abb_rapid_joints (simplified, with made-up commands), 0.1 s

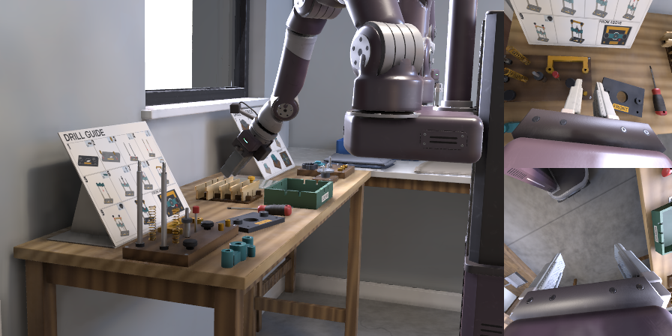R joints 92 3 19 126 0 32 13, 50 -463 305, 0 0 -100, 96 -27 0, 94. L joints -47 31 52 73 -112 25 -37, 468 -124 168, 64 -12 -76, -19 -98 0, 24. Torso joints 868. Base. Camera -82 1331 407, 32 -94 -15, -95 -32 2
T_ROB_R: MoveAbsJ [92.4,3.0,18.6,126.4,0.4,32.1,12.8], v10, fine, tool0;
T_ROB_R: g_MoveTo 94.0;
T_ROB_L: MoveAbsJ [-47.1,30.9,51.6,72.6,-111.8,24.7,-37.1], v10, fine, tool0;
T_ROB_L: g_MoveTo 23.8;
Set_torso [867.7];
Set_base [0.0,0.0,0.0];

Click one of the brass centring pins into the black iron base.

T_ROB_R: MoveAbsJ [92.3,3.0,18.6,126.4,0.4,32.1,12.8], v10, fine, tool0;
T_ROB_L: MoveAbsJ [-46.8,40.1,53.8,62.7,-116.3,25.2,-32.7], v400, fine, tool0;
T_ROB_L: g_MoveTo 19.1;
Set_base [-0.2,0.1,0.0];
